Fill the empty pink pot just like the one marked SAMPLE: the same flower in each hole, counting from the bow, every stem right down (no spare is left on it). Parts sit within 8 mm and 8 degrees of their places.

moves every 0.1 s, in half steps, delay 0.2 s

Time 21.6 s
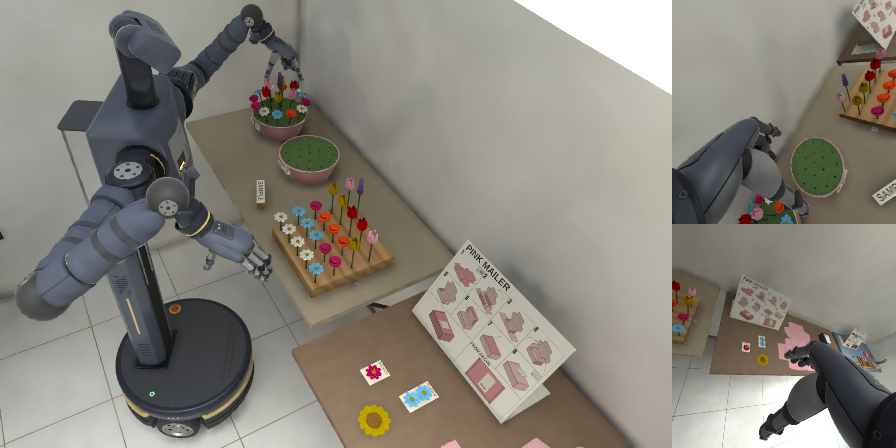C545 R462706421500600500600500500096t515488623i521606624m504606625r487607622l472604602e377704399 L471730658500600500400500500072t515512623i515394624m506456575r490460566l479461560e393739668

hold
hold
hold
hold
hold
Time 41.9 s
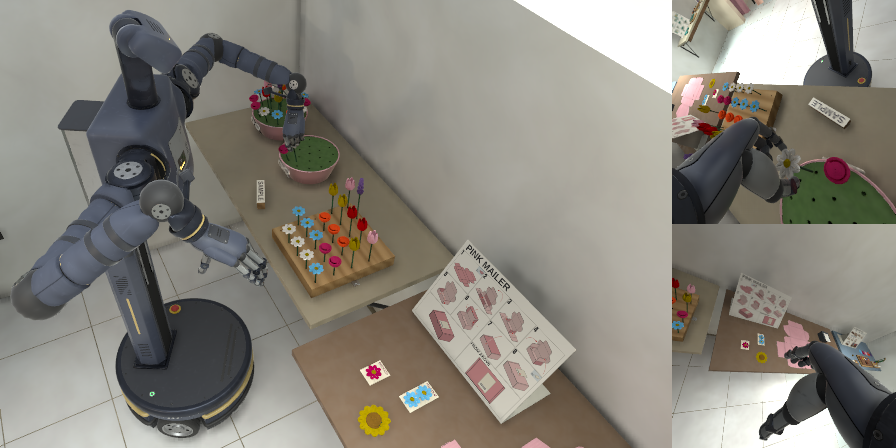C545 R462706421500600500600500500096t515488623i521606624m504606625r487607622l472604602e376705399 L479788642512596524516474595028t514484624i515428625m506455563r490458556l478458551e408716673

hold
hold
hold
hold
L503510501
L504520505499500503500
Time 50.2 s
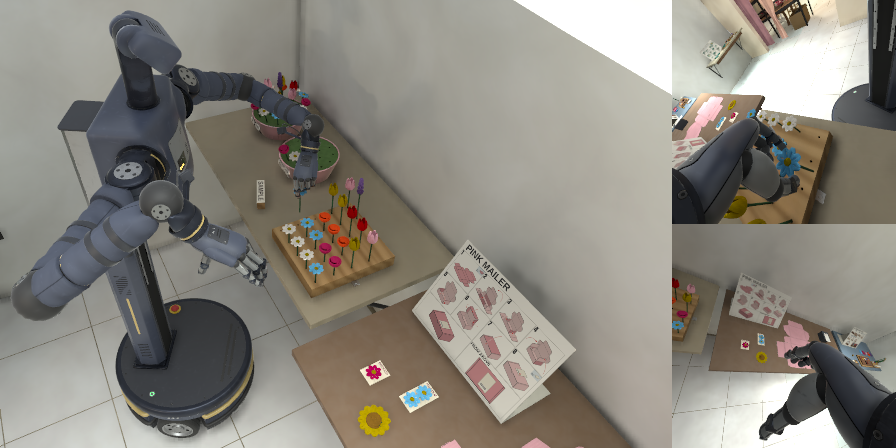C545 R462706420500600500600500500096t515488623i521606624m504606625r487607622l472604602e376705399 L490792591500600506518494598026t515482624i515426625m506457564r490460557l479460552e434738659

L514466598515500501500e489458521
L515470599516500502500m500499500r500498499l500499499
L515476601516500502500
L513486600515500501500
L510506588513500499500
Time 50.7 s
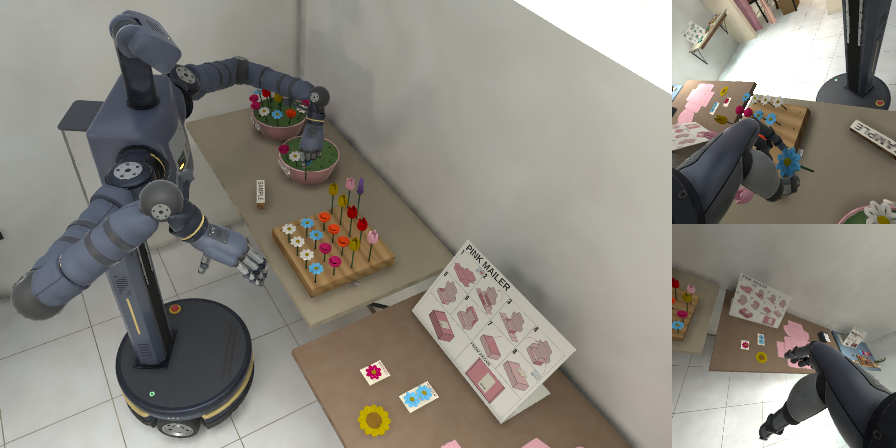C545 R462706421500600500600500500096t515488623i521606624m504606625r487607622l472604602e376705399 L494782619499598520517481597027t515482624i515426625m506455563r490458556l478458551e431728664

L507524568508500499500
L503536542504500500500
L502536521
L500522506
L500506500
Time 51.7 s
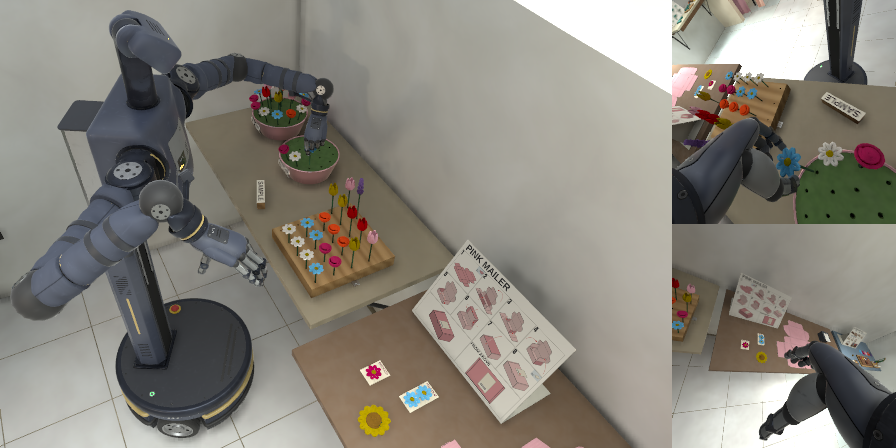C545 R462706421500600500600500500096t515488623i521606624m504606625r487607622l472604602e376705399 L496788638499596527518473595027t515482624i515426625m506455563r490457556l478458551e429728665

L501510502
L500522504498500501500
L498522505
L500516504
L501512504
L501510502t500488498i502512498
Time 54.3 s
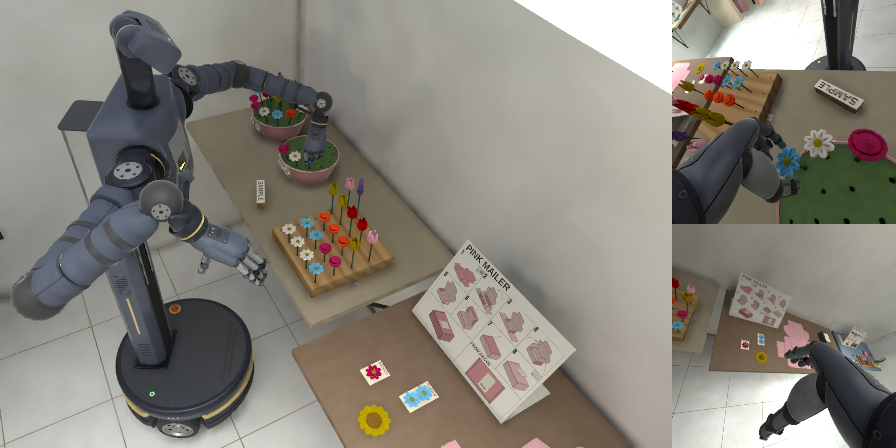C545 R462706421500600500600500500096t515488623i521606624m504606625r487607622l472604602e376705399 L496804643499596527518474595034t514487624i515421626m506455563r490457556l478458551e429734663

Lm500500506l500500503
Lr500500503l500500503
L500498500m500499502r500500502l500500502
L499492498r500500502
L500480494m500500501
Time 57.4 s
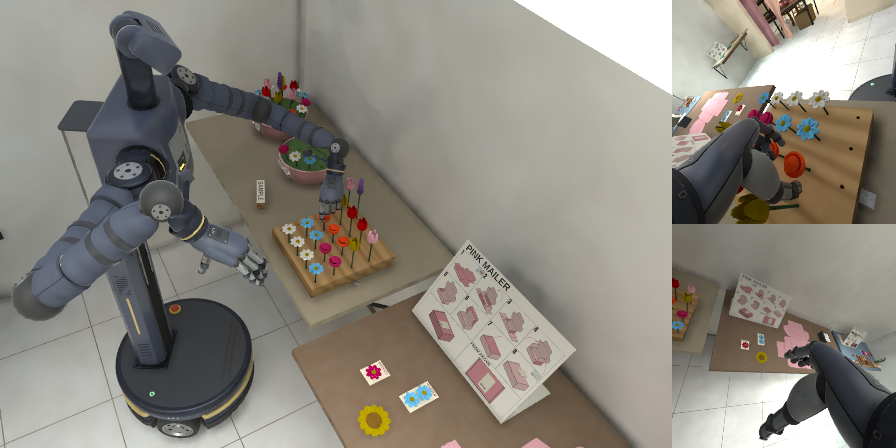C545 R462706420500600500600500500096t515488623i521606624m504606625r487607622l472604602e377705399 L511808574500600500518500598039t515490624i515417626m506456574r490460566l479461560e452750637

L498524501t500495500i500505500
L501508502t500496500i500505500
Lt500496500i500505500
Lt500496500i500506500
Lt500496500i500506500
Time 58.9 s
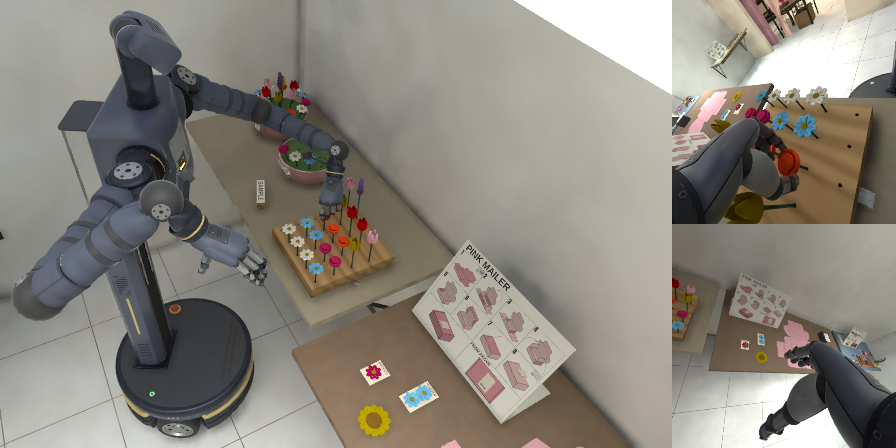C545 R462706421500600500600500500096t515488623i521606624m504606625r487607622l472604602e377705399 L511808575500600500518500598023t515481624i515430625m507456568r490460561l479460555e452750637

L485448512501498502500l500499499e496474527
L472448528503498503500
L460446547506498504500t500493499m500500501
L456444564508498505500
L463446576508498505500t500492499i500507499r499499500
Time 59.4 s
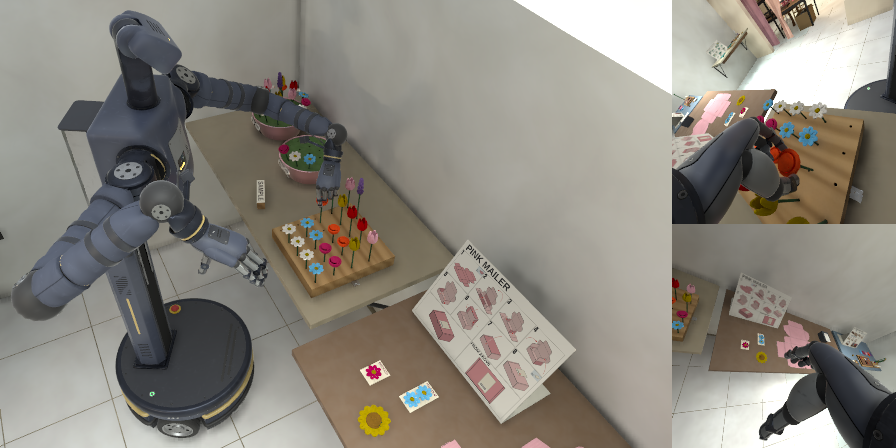C545 R462706420500600500600500500096t515488623i521606624m504606625r487607622l472604602e376705399 L506793581499600503516498599024t515481624i515429625m507456566r490459559l479460553e448743646

L471452582508496505500t501491499i501508498m500500499r499499499l500499499
L482456588509496507500t500490499i501510498m500499498r500499498
L495460592509498507500t501489499i502511498m500500497r500499498l500499498
L509466595511498506500t501488498i502511498m500499498r500499498
L522470596511496506500
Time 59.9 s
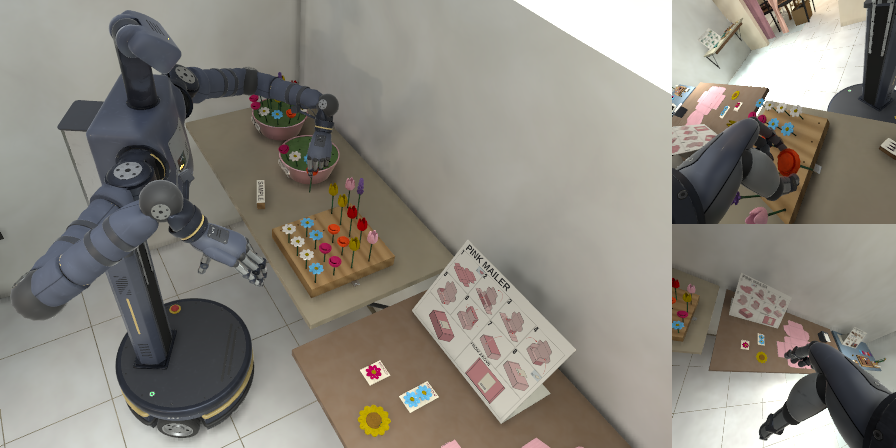C545 R462706421500600500600500500096t515488623i521606624m504606625r487607622l472604602e376705399 L499780604494599511514490599023t515481624i515430625m507455565r490458557l478458552e439734658

L532480595509496507500m500499499
L540488594510498505500m500500499e523476493
L547502589510498505500
L547516583510496505500
L536538565508498503500
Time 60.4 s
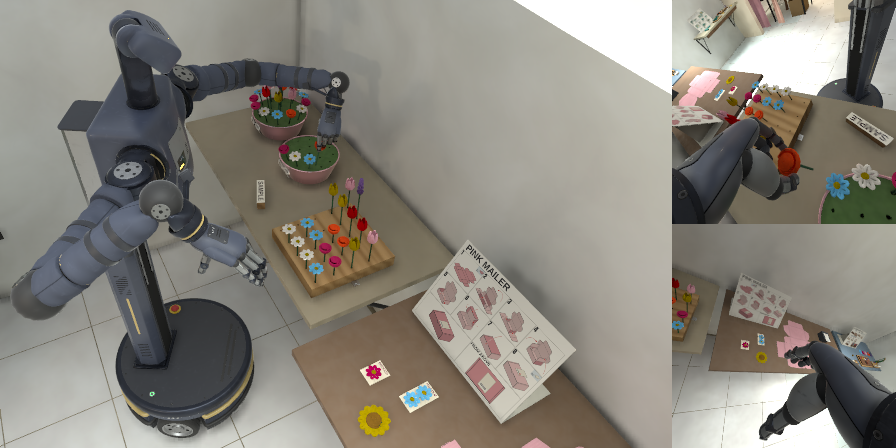C545 R462706421500600500600500500096t515488623i521606624m504606625r487607622l472604602e376705399 L507775631488597519511482598023t515480624i516430625m507455563r490457556l478458551e443728657

L520552546505500502500
L506552526504500500500
L499540513t500490498i500510498
L498522505t500491498i500509498
Lt500495499i500505499m500500501
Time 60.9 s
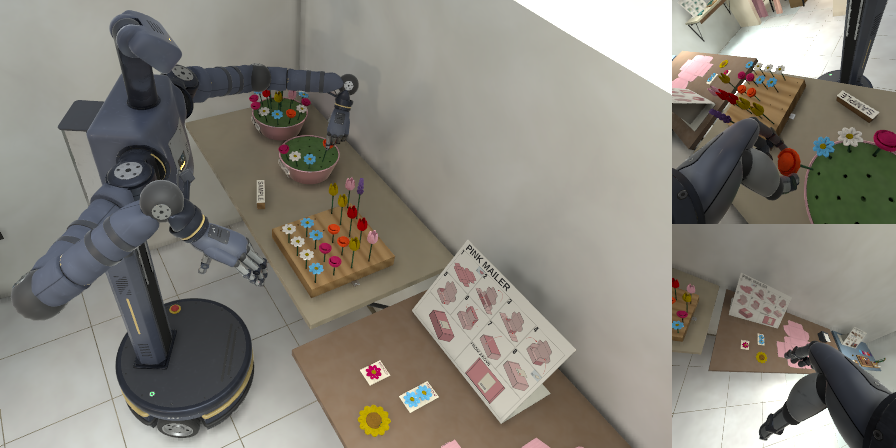C545 R462706421500600500600500500096t515488623i521606624m504606625r487607622l472604602e376705399 L512787643485596523510478597023t515480624i516430625m507455563r490457556l478458551e448730653

Lm500501502r500500501l500501501
Lm500501503r500501502l501501502
Lr500501502
hold
hold
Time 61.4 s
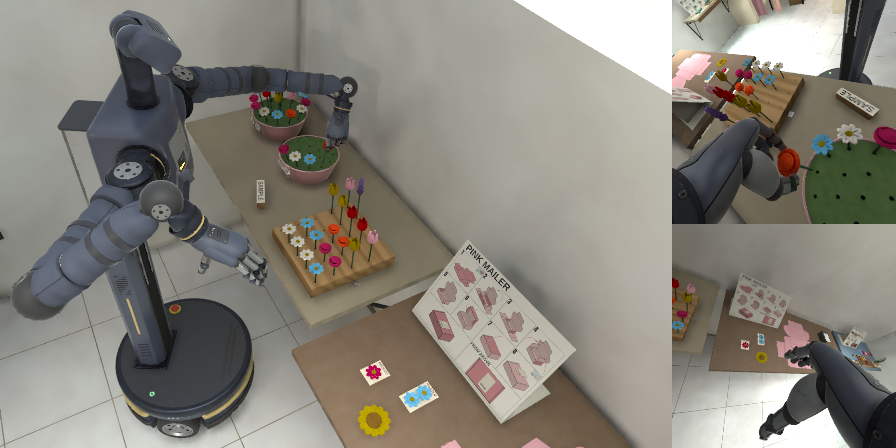C545 R462706421500600500600500500096t515488623i521606624m504606625r487607622l472604602e376705399 L512788643486596523510478597023t515481624i515429625m507456566r490458558l479459553e448731653

L498512501503500501500
L497522503505500502500
L497522503
L498516505
L498512505
L497510503
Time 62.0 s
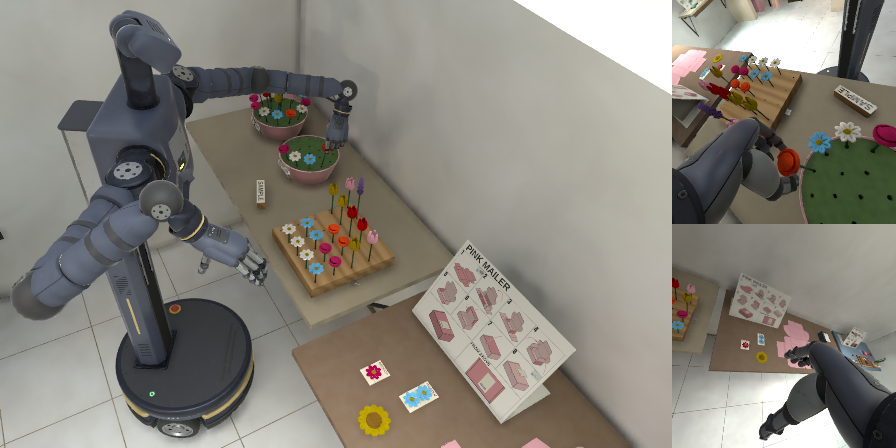C545 R462706421500600500600500500096t515488623i521606624m504606625r487607622l472604602e376705399 L511792644485595525511476596023t515481624i515429625m507456566r490458559l479459553e448732652

L497512503
L497514503
L498520505
L497526508
L494528507
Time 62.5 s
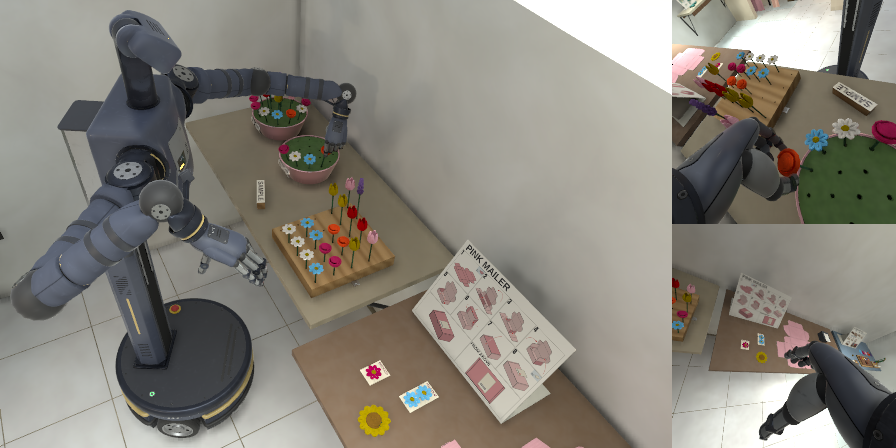C545 R462706421500600500600500500096t515488623i521606624m504606625r487607622l472604602e376705399 L511795645485595525511476596023t515481624i515429625m507456566r490458559l479459553e448734651

L496528506
L498524505
L497518503
L497510503
hold
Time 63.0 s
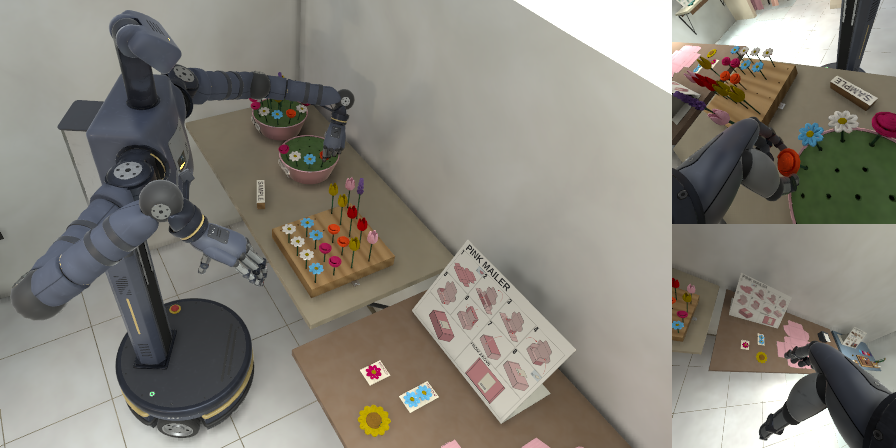C545 R462706421500600500600500500096t515488623i521606624m504606625r487607622l472604602e376705399 L510803647485595525511476597023t515481624i515429625m507456566r490458559l479459553e448736650

hold
hold
Lt500496500i501504500m500500501r500500501l500500501
L500500500t500499500i500501500r500500501l500500501
Lt500501500i500499500m500500499r500500499l500500499
Lt500502500i500498500m500500499r500500499l500500499
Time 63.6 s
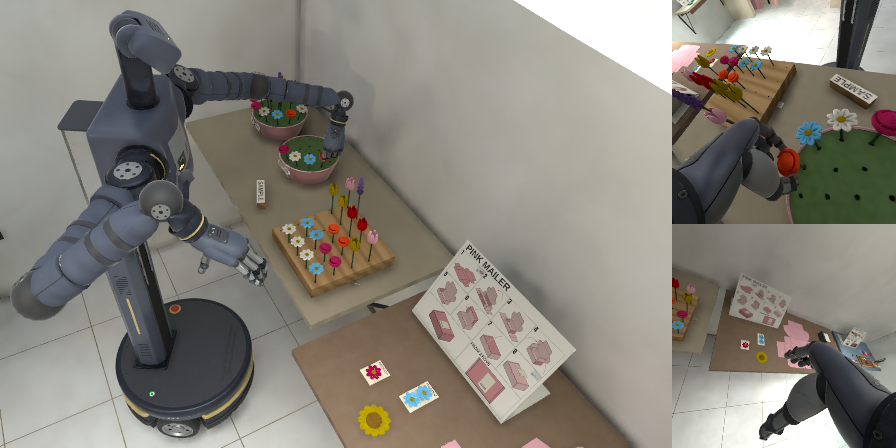C545 R462706421500600500600500500096t515488623i521606624m504606625r487607622l472604602e376705399 L509803647485595525511476596024t515481624i515429626m507456566r490458559l479459554e448736650

Lt500503500i500497500
Lt500504500i500496500
Lt500510500i500488500m500500504r500501503l501501502
Lt500507500m500500506r500501504l501502503
Lm500500506r500500504l501502503
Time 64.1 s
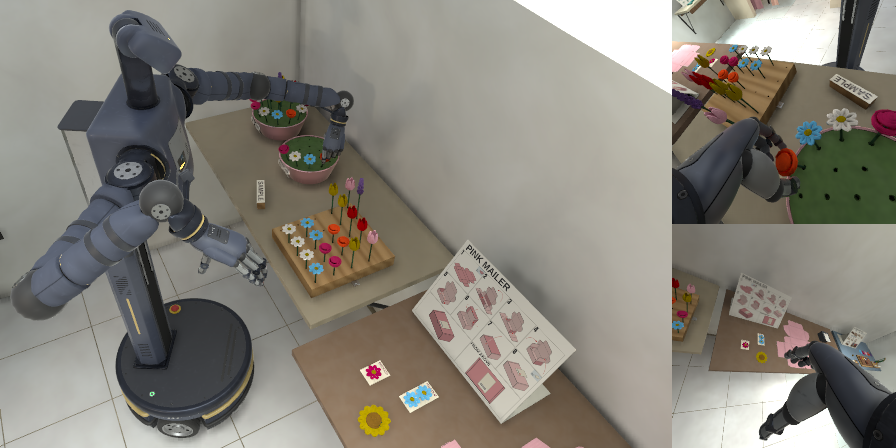C545 R462706421500600500600500500096t515488623i521606624m504606625r487607622l472604602e376705399 L509803647485595525511476596033t515487624i515422626m507456566r490459559l478460553e448736650

Lm500500505r500499503l500501503
Lr500500502
L500498500r500500502l500500502
L501492497
L502480495r500500502l500500501
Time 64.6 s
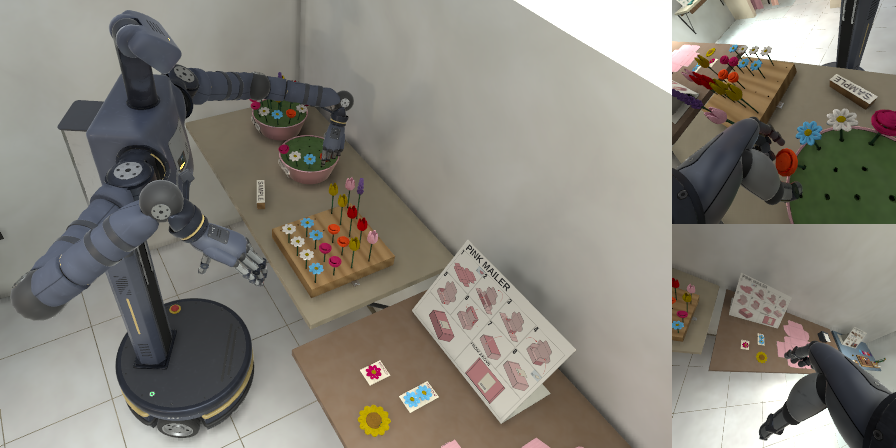C545 R462706421500600500600500500096t515488623i521606624m504606625r487607622l472604602e376705399 L509803647485595525511476596041t515491624i515415626m507456574r490459564l479462558e448736650

L505468490r500501501l500499501
L499462470499500498500r500501501
L490460446497502499500e482488520
L478470427495502498500e478492521
L472482410492502497500
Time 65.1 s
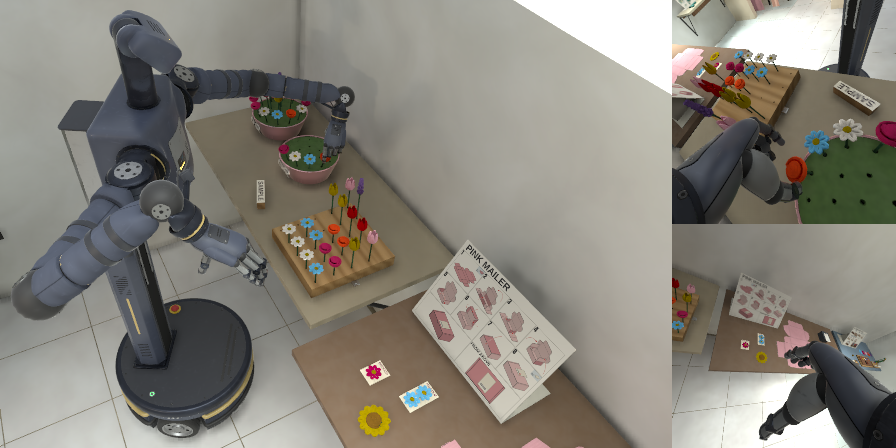C545 R462706421500600500600500500096t515488623i521606624m504606625r487607622l472604602e376705399 L509795640486596525511476597041t515492624i515415626m507456574r490460566l479461559e446734653

L467492403490502495500
L467496403490502495500
L467498403490502495500
L466502401490502495500
L465504404490504495500
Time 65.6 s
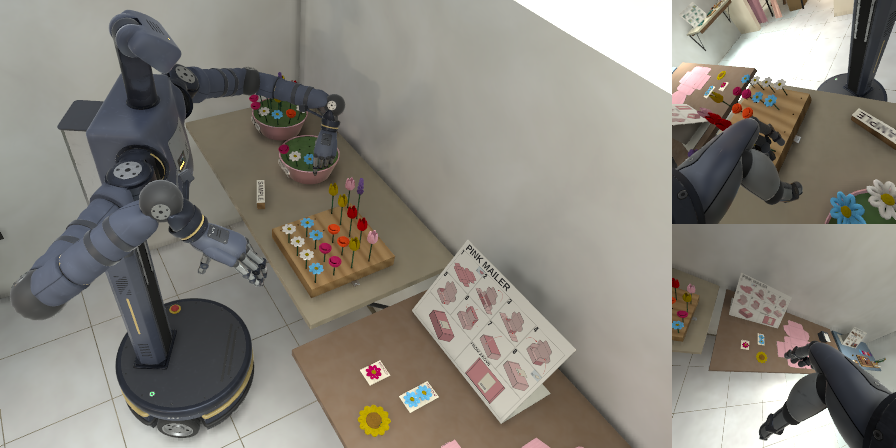C545 R462706421500600500600500500096t515488623i521606624m504606625r487607622l472604602e376704399 L501792613491598518513483598041t515491624i515415626m507456574r490460566l479461559e440736656

L465506404490504495500e500514494
L465508404490502495500
L465510404490502495500
L465512404488502496500
L466514406490504495500
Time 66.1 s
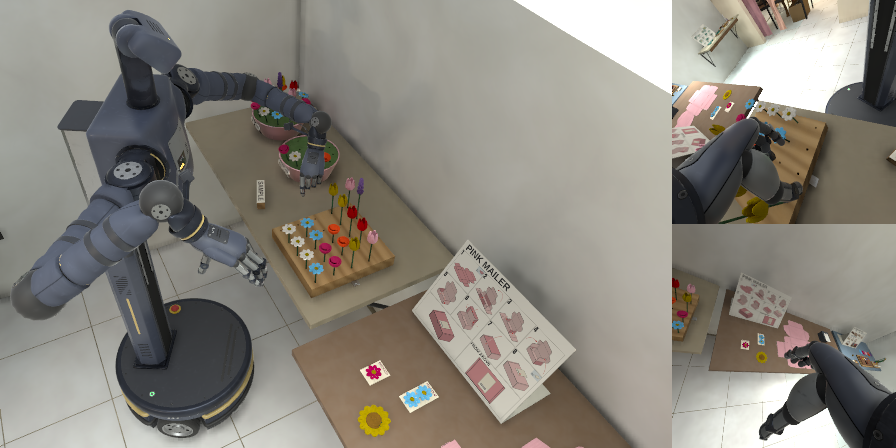C545 R462706421500600500600500500096t515488623i521606624m504606625r487607622l472604602e376705399 L492794586496599509515492599041t515491624i515415626m507456574r490460566l479461559e440742654

L464520407490504495500
L467526410490502497500
L475536428493502498500
L481542450497502497500
L488544475
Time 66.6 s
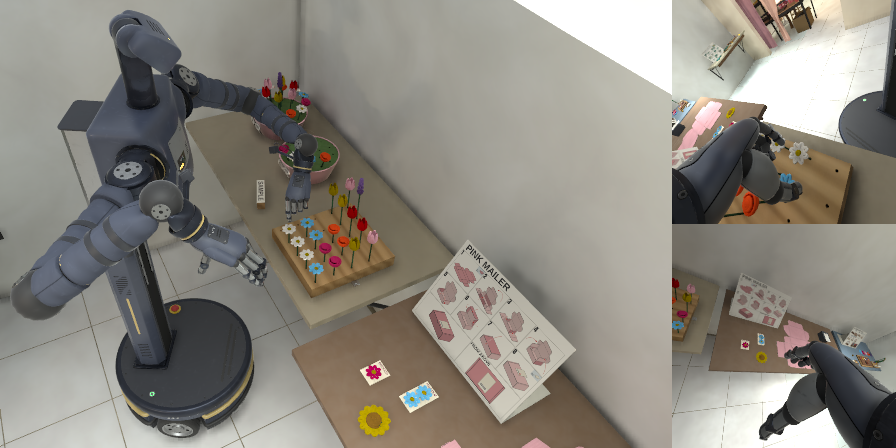C545 R462706420500600500600500500096t515488623i521606624m504606625r487607622l472604602e376705399 L483801561499600501517499598041t515491624i515415626m507456574r490460566l479461559e442751645

L497536493
L500522500
hold
hold
hold
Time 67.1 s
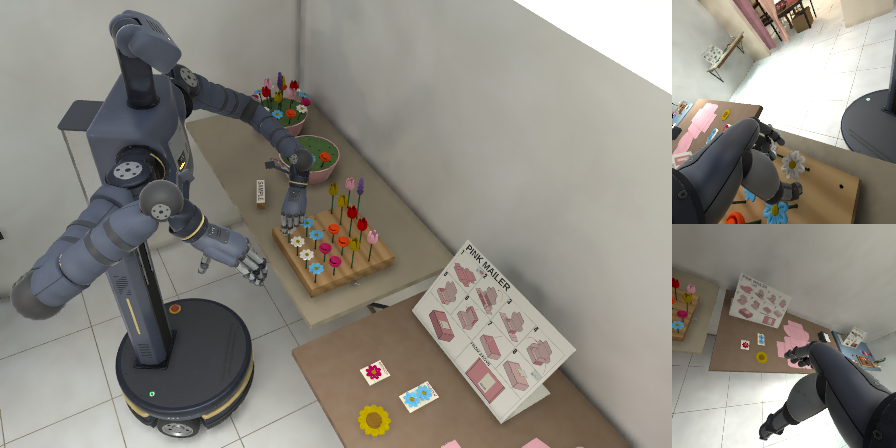C545 R462706421500600500600500500096t515488623i521606624m504606625r487607622l472604602e376705399 L482809557500600500518500598041t515491624i515415626m507456574r490460566l479461559e441755642

hold
L499514503t500495500i500504500
L499526503
L500520500i500504500
Lt500496500i500504500
Li500505500
Lt500497500i500505500
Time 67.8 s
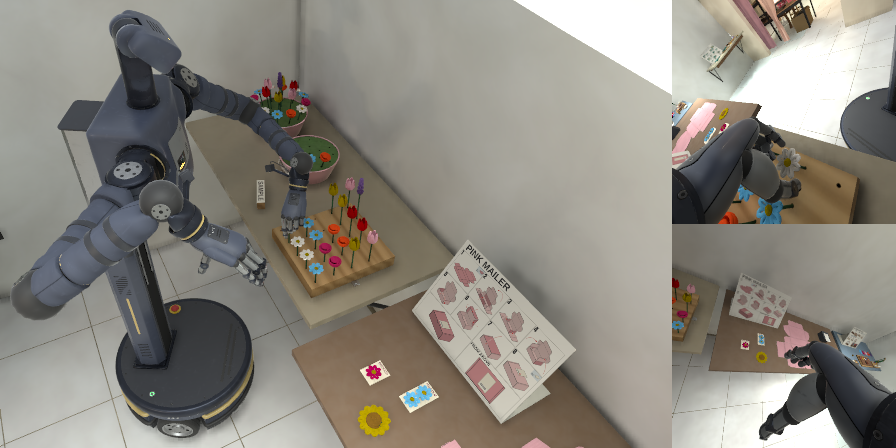C545 R462706421500600500600500500096t515488623i521606624m504606625r487607622l472604602e376705399 L482812558500600500518500598034t515487624i515419626m507456574r490460566l479461559e441756642

Lt500496500i500506500
Lt500496500i500506500
Lt500499500i500503500
Lt501495499i501506498m500500499r500500499l500500499
Lt501490499i501510498m500500497r500500497l500500497
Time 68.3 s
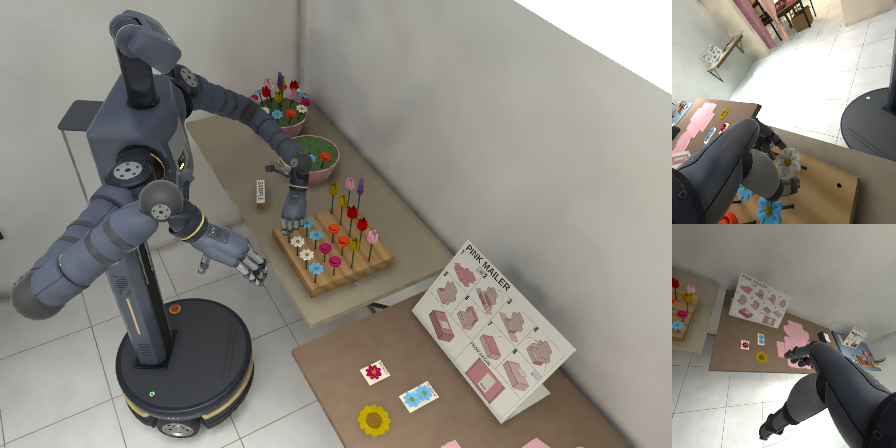C545 R462706421500600500600500500096t515488623i521606624m504606625r487607622l472604602e376705399 L482812558500600500518500598028t515484625i515425626m507456574r490460566l479461559e441756642

Lt501488498i501511498l501500497
L500498500t501487498i501511498m500500497r500500497
L500482500m500500497r500500497l501499498
L500464500i501512498m500500497l500499498e508482510
L498454501m500500497r500500497l500500498
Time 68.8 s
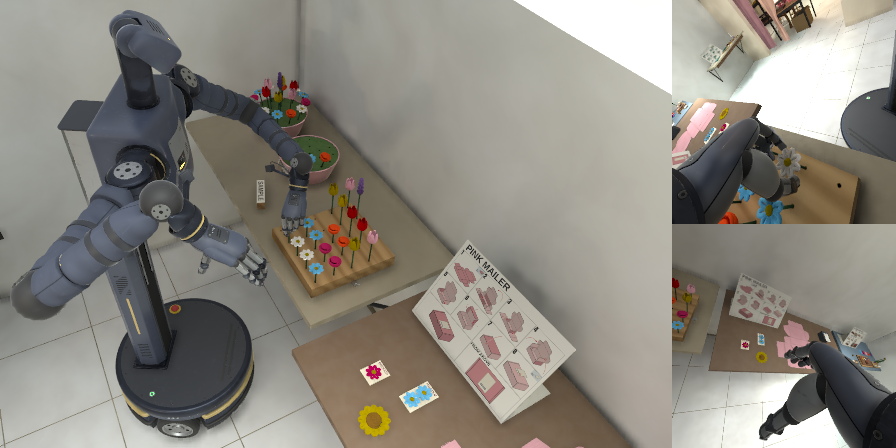C545 R462706421500600500600500500096t515488623i521606624m504606625r487607622l472604602e376705399 L482811557500600500518500598027t515483624i515426625m507456570r491460562l479460556e441756642

L499450503m500500497r500500497l500500498
L502442506500496500500
L509432512501494502500t500488498i502512498m500500497r499499498l500499498
L517424528503488503500
L525420544504480505500
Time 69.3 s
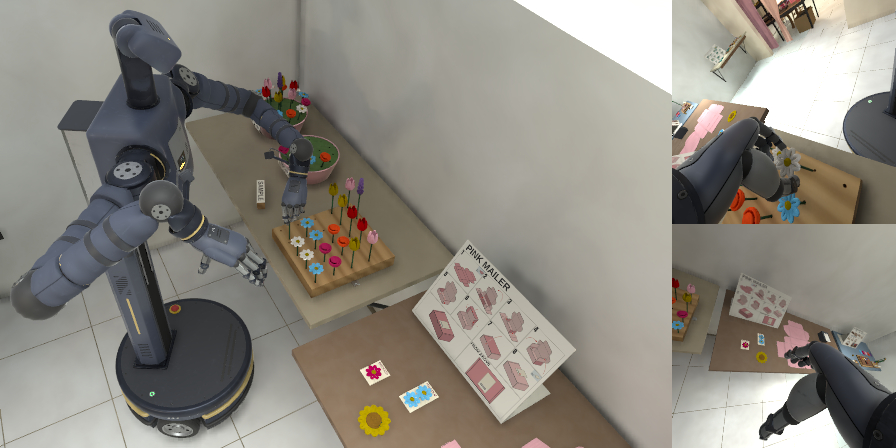C545 R462706421500600500600500500096t515488623i521606624m504606625r487607622l472604602e376704399 L483795559500600501515499599027t515483624i515426625m507456565r490460558l479460553e443749646

L534426560506476504500m500499498r500499499l500499499
L540434570506476504500
L542442576506478504500
L543450580506478504500r500499499
L547458583507476506500
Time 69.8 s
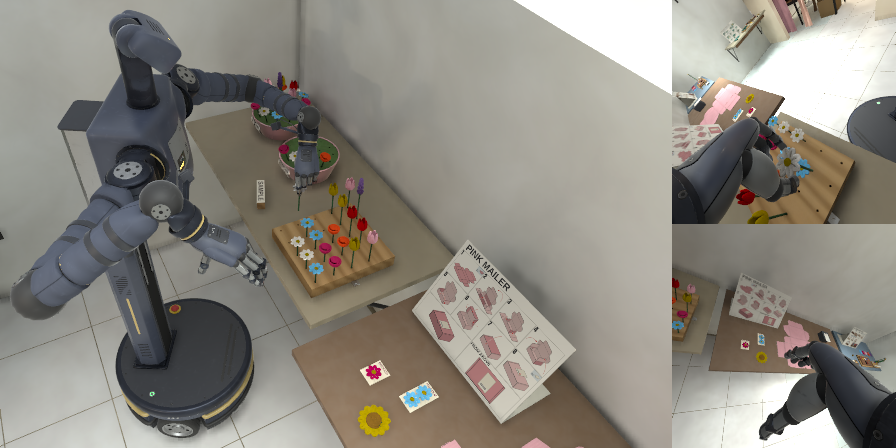C545 R462706421500600500600500500096t515488623i521606624m504606625r487607622l472604602e376704399 L492775576496600505494495600027t514483624i515426625m507455562r490459557l478458551e442738654

L548464586507476506500
L549468588506476504500
L547474589508476503500e495470515
L548480591508478503500
L549484593508478503500
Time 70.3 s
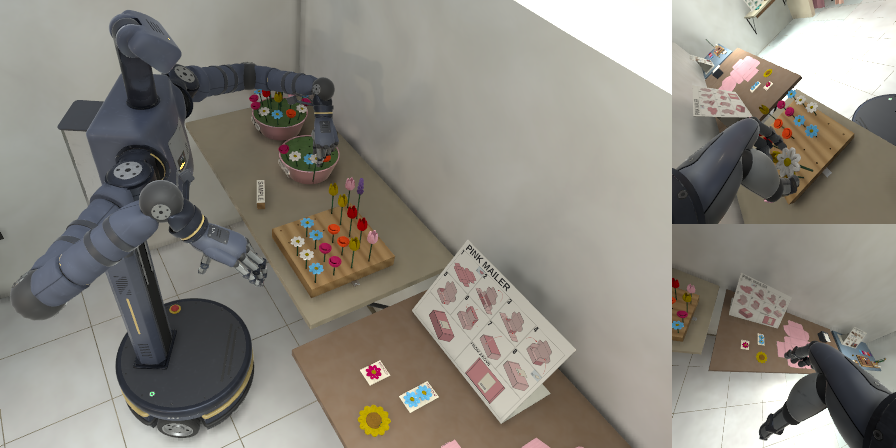C545 R462706421500600500600500500096t515488623i521606624m504606625r487607622l472604602e376705400 L505766600489599509472488595027t514483624i515426625m507455562r490458556l478458551e440730659

L546490592506476504500
L546496592506476504500
L545504594508478503500
L543510595508478503500
L540520594508476503500
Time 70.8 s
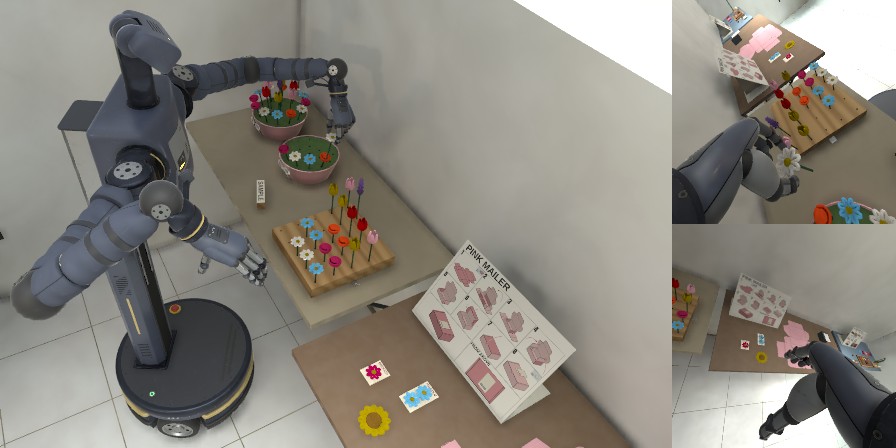C545 R462706421500600500600500500096t515488623i521606624m504606625r487607622l472604602e376705399 L517763627483598511452482586027t514483624i515426625m507455562r490458556l478458551e441726659

L537532591508476503500
L528550584507478502500t502488499r500499500
L517564573507478502500
L505572552507484502500
L494572530e494516500
